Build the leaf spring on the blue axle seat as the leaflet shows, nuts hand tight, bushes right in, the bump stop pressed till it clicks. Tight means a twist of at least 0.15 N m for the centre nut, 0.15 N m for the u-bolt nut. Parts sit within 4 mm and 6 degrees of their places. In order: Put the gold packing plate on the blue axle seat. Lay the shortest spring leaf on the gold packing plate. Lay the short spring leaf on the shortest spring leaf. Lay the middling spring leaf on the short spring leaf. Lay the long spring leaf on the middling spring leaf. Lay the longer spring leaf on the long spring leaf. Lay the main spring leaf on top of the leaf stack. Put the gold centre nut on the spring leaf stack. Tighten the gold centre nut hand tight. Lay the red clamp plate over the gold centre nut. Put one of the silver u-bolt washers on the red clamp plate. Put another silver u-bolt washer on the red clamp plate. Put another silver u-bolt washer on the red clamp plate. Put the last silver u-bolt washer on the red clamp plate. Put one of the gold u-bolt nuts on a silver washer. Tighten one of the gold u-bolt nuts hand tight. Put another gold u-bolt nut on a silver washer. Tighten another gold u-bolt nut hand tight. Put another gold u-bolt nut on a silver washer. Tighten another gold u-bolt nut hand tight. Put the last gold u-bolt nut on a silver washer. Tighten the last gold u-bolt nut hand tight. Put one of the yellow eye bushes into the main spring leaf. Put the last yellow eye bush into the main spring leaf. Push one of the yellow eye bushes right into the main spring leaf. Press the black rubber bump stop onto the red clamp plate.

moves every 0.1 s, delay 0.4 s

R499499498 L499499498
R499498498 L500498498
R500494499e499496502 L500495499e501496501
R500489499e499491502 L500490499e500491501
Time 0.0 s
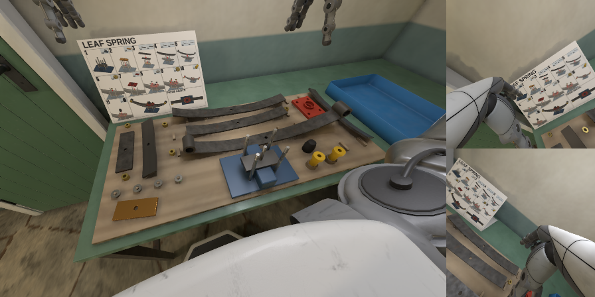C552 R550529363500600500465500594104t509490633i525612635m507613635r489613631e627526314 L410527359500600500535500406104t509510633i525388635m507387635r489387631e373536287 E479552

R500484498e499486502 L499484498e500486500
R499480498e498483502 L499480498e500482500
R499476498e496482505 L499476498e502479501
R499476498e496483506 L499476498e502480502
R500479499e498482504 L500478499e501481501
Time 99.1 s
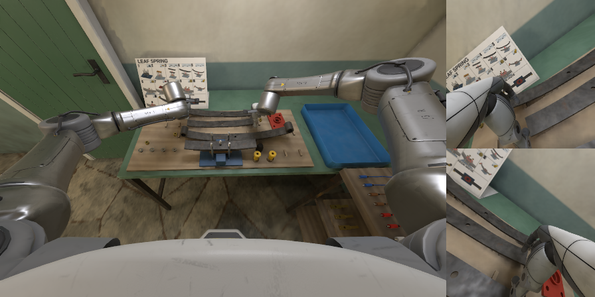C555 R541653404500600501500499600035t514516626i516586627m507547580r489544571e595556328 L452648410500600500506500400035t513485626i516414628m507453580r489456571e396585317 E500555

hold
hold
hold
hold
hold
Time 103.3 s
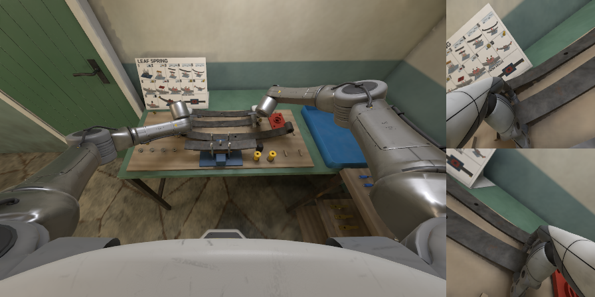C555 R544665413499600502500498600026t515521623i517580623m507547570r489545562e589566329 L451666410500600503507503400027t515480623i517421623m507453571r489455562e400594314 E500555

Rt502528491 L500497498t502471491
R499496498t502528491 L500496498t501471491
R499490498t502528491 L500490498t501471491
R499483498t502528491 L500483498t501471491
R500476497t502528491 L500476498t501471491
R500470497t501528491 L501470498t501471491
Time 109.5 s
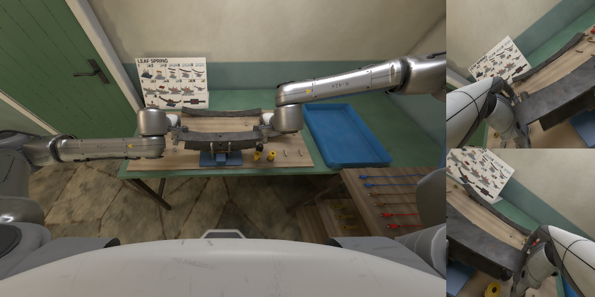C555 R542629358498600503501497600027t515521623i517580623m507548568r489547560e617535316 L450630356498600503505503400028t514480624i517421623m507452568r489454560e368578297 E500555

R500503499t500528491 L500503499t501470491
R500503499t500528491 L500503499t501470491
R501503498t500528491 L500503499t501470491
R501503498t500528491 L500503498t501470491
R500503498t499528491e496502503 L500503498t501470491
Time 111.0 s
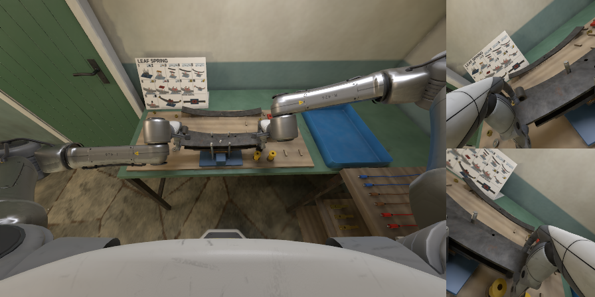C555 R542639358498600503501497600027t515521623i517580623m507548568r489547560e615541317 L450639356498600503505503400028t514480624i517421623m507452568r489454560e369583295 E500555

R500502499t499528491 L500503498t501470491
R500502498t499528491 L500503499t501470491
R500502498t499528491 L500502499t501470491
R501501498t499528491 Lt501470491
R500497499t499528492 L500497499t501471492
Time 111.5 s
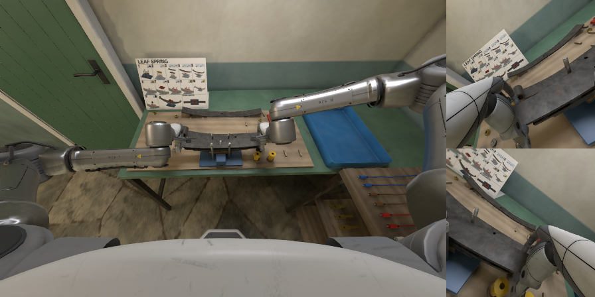C555 R542643358498600503501497600027t515521623i517580623m507548568r489547560e614544318 L450643356498600503506503400028t514480624i517421623m507452568r489454560e370586294 E500555

Rt499528492 Lt501471492
Rt499528492 Lt501470492
Rt499528491 Lt501470491
Rt499528491 Lt501470491
Rt499528491 Lt501470491
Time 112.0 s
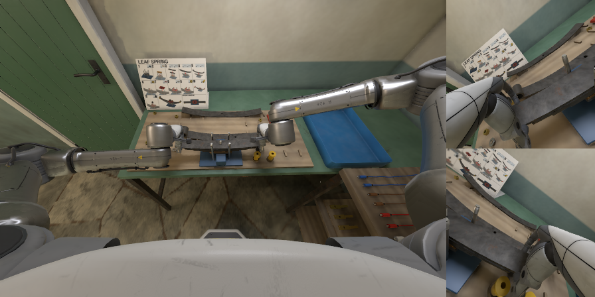C555 R542644358498600503501497600027t515521623i517580623m507548568r489547560e614545318 L450643356498600503505503400028t514481623i517421623m507452568r489454560e370586294 E500555

Rt498527492i505472488 Lt501472492i505527488
R500500499t499513497i503486496 L500500499t500486498i502514496
Rt500499500i500499500 Lt500501500i499500500
Ri500501500
Li499500500
Rt500501500i500501500 Lt500500499i499500500
Rt500499500 Lt500501500i500499500
Rt499495503i500505504m500500501r500499501 Lt499505503i500495503m500500501r500500501
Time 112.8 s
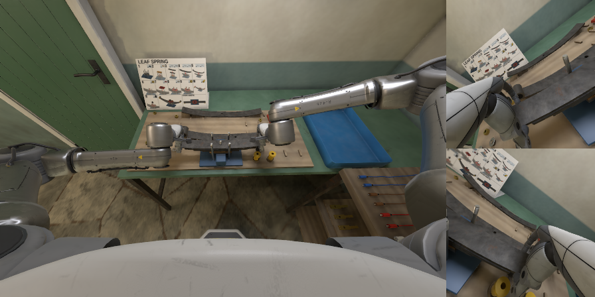C555 R542644358498600503501497600030t514519623i517581624m507548568r489547560e614545319 L450644356498600503506503400030t514482624i518420623m507452568r489454560e370586294 E500555

Rt498490506i500508507m500499506r500498505 Lt498508506i500491507m500501506r500502505
Rt499495505i500506506r500497507 Lt499503504i499493506r500503507
Ri500501502m500500506r500497507 Lt500500501i500498502m500500507r500502507
Rt501502500m500500506r500499506 Li500501500m500500506r500501505
Ri500499499m500500506 Lt500499500m500500505r500500504
R501495498 L501494499
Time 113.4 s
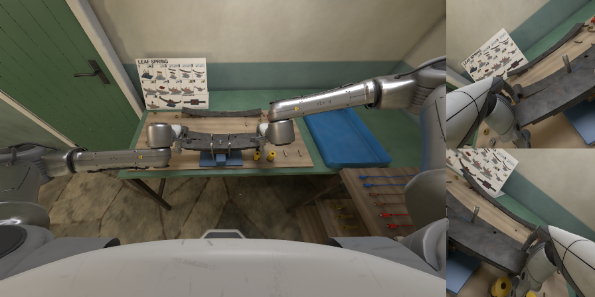C555 R542644358498600503502497600042t513510628i516590630m507547573r489545565e614545319 L450644356498600503506503400042t513490628i517411630m507453573r489456565e370586294 E500555

R501488498t500501499m500500502r500500501 L501486499t500499500m500500502
R500480499t500502499i500499500 L498478501t501498499i500501500m500500501
R498474501t500508499i500492499m500500499r500500499 L493473503t500492499i500508499m500500499r500500499
R491480508t501501498i500498498m500500501r500500501 L483480511500501500500t500499498i499501498m500501500r500500501
R480493520t500505500i500495500m500500499r500500499 L470495522t500496500i500504500m500500499r500500499e485479492
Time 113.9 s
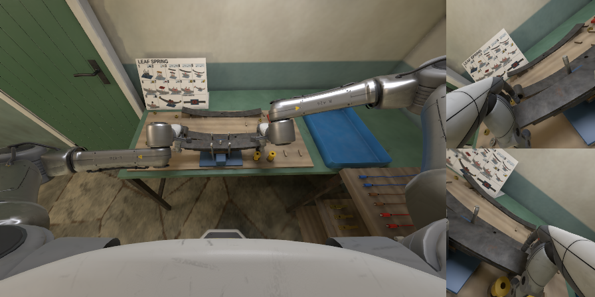C555 R542642358498600503502497600039t513513628i516589629m507547580r489544571e615544318 L450641356498600503506503400038t513487628i517411630m507453580r489457571e370585295 E500555

R471505528t500512498i501489498m500500497r500500497 L461506529t500488498i501511498m500500497r500500497
R467510532500501499500t499500501i500499500m500499500r501500500 L457509531t499500501i500500499m500500501r500499500
R468510532t500504499i501496498m500500499r500500499 L457508530500501499500t500496499i501505498m500500499r500500499
R469510530500501500500t498491500i499509500m500500502r500500502 L458507529t498509500i499491500m500500502r500500502
R470510530t499494499 L459507529t499506499
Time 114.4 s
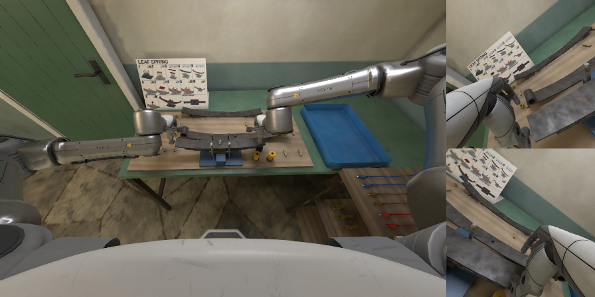C555 R535636366498600503502497600027t514521627i517580628m507547579r489544570e608541323 L439635365498600503505503400027t514480627i517419629m507453579r489457570e364576293 E500555

R469510530 L460508529500500500500e498493500
R469511531501501500500r500500501 L459508530e500493503
R469511532 L458508531e502495505
R470511531 L459508531501501499500
R470510530501500500500 L460507530
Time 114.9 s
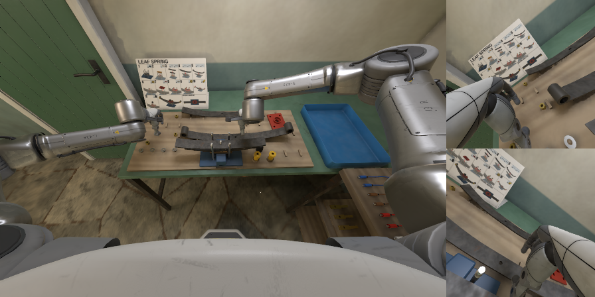C555 R518642382499600501503499600034t514516626i516586627m507547580r489544571e590548331 L417640381499600502504502400035t514484626i516414628m507453580r489456571e360571289 E500555

R473512527501501500500 L462506527
R478513523 L465505525
R486514515 L471505521
R494515507 L480504515500500501500
R499511501 L489501508
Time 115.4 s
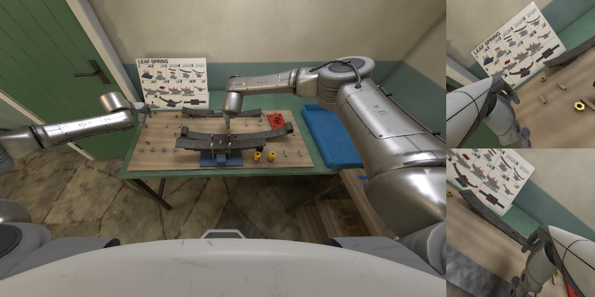C555 R502648398500600501504499600035t514515626i516586627m507547580r489543571e570557336 L396645397500600501503501400035t514485626i516414628m507453580r489456571e362569292 E500555

R501505499 L496499503
L500499499501500500500
hold
R501499499500500500500
R501499499
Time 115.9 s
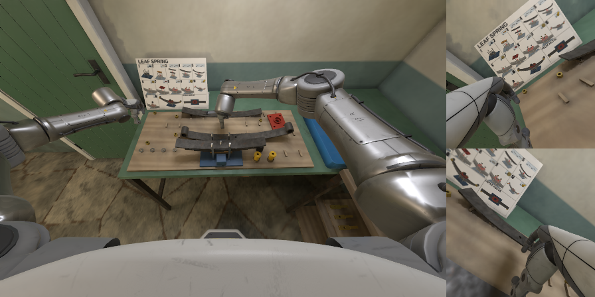C555 R498655403500600502505498600035t514515626i516586627m507547580r489543571e563562335 L386647404500600501503501400035t514485626i516414628m507453580r489456571e365569295 E500555

hold
L503498499
hold
L502499499
L501499499
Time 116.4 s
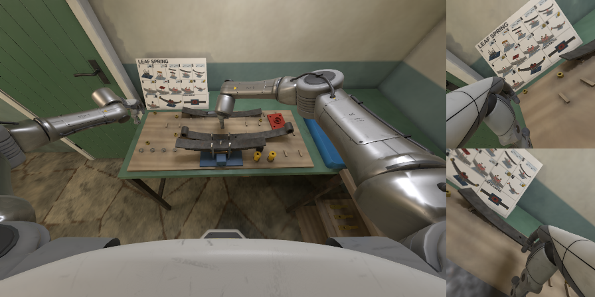C555 R498655403500600502505498600035t514515626i516586627m507547580r489543571e563562335 L386647404500600502502502400035t514485626i516414628m507453580r489456571e365569295 E500555

hold
B500499500
B503493500
B509483501
B515472502
B520462502
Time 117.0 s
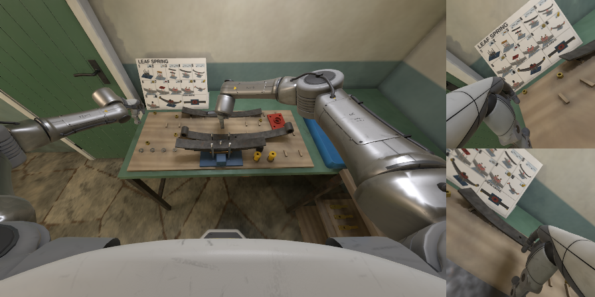C555 R498655403500600502505498600035t514515626i516586627m507547580r489543571e563562335 L386647404500600502502502400035t514485626i516414628m507453580r489456571e365570295 E500555

B524453502
B528446503
B530442504
B531441504
B530442503
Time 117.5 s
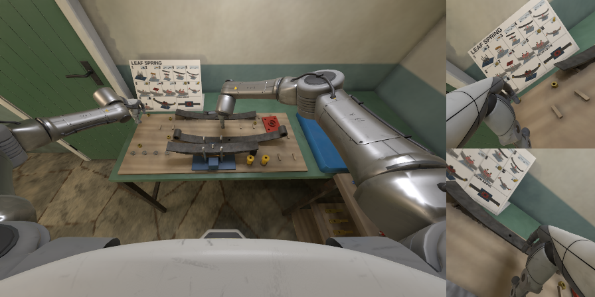C555 R499655403500600502505498600035t514515626i516586627m507547580r489543571e564563336 L387647405500600502502502400035t514485626i516414628m507453580r489456571e366570296 E500555

B528446503
B525451503
B521459502
B516469501
B510480501
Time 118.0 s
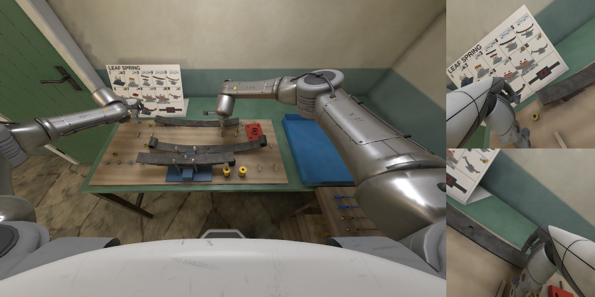C555 R498655403500600502505498600035t514515626i516586627m507547580r489543571e563562335 L386647404500600502502502400035t514485626i516414628m507453580r489456571e364570295 E500555

hold
hold
hold
hold
hold
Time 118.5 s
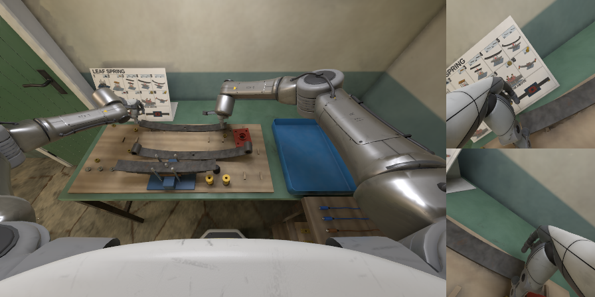C555 R497655402500600501505499600035t514515626i516586627m507547580r489543571e562562335 L386647404500600502503502400035t514485626i516414628m507453580r489456571e363569294 E500555

hold
hold
R500498498
hold
hold
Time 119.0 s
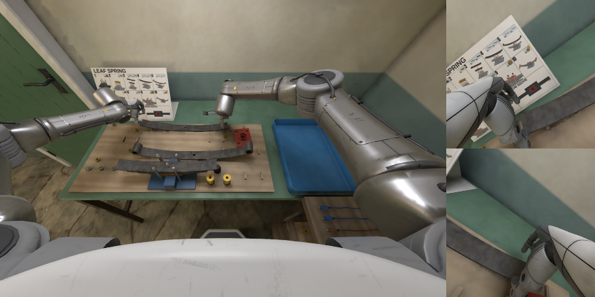C555 R498655403500600502505498600035t514515626i516586627m507547580r489543571e563562335 L386647404500600502502502400035t514485626i516414628m507453580r489456571e365570295 E500555

hold
R502504499 L502506499
R503508499 L502513499
R502510499 L502518499
R502509500 L501516500
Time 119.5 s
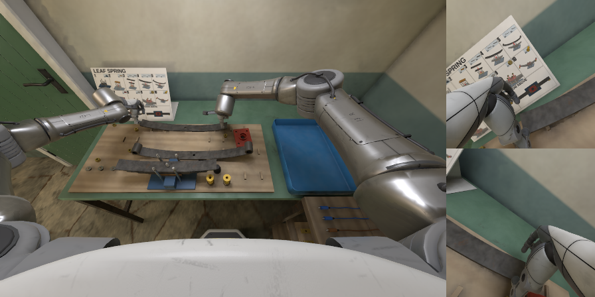C555 R498654403500600502505498600035t514515626i516586627m507547580r489543571e563562335 L386647404500600502502502400035t514485626i516414628m507453580r489456571e365570295 E500555

R502506499 L501509499
hold
hold
hold
L501499499
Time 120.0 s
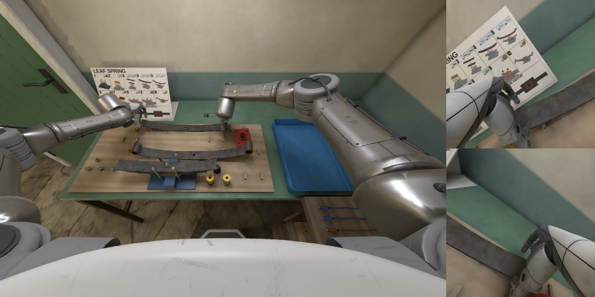C555 R499659403500600501505499600035t514515626i516586627m507547580r489543571e562565335 L387655404500600502502502400035t514485626i516414628m507453580r489456571e367574296 E500555

hold
hold
R501499499
hold
hold
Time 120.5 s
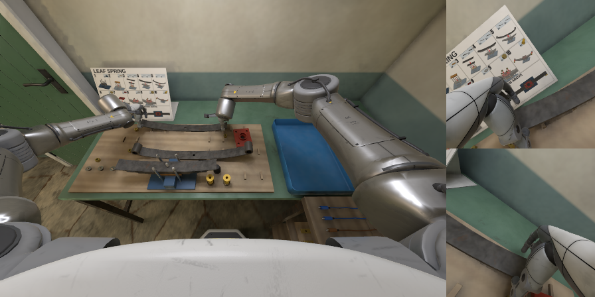C555 R499659403500600502505498600035t514515626i516586627m507547580r489543571e562565335 L387655404500600502502502400035t514485626i516414628m507453580r489456571e367575296 E500555

hold
hold
hold
R502499499
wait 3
R501504499 L501505499
R500510498 L501511498
R500513498501500500500 L501513498
R501511499 L501511499
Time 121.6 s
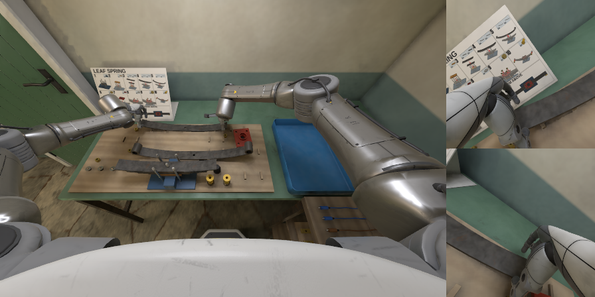C555 R499659403500600502505498600035t514515626i516586627m507547580r489543571e562565335 L387655405500600502502502400035t514485626i516414628m507453580r489456571e367575296 E500555

R501506498 L501506499
R501502498
hold
hold
Rt500502498i500499498 Lt500498498i500501498
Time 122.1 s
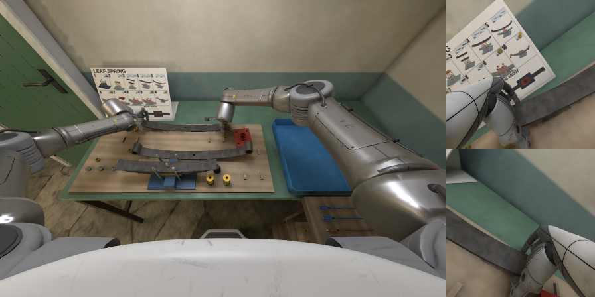C555 R499665403500600502505498600035t514515626i516586627m507547580r489543571e561569334 L387661404500600502502502400035t514485626i516414628m507453580r489456571e369578297 E500555

Rt501505496i500496496 Lt501495496i500505496
Ri500496497
Ri501495498 Li501505498
Rt500502502 Lt499502502i500501500
Rt500514501i502484496m500500497r500500497 Lt500491502i502511498m500500498r500500499
Rt502526496i504475491 Lt501479498i504522493m500500496r500500497
Rt502530492i505472489m500500496r500500497 Lt502470492i505529488
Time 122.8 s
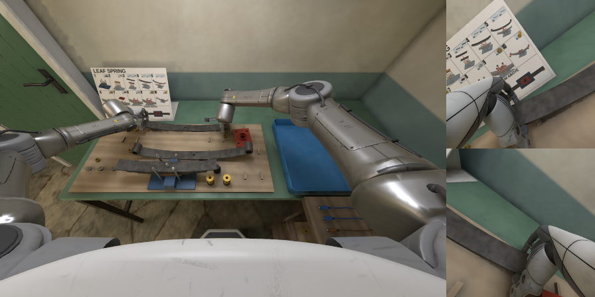C555 R499665403500600502505498600030t514519622i516583624m507547580r489543571e560569334 L387661404500600502502502400030t514481622i516417624m507453580r489456571e369578296 E500555

Rt502529490i505471487m500500497r500500497 Lt502471492m500500497r500500497
Rt502529489m500500497r500500497 Lt502471489i505530487m500500497r500500497
Rt502529489m500500497r500500497 Lt502472489m500500497r500500497
Rt502529491m500500497r500501497 Lt502472490m500500497r500500497
Rt502528491m500500497r500501497 Lt502472491m500500497r500499497
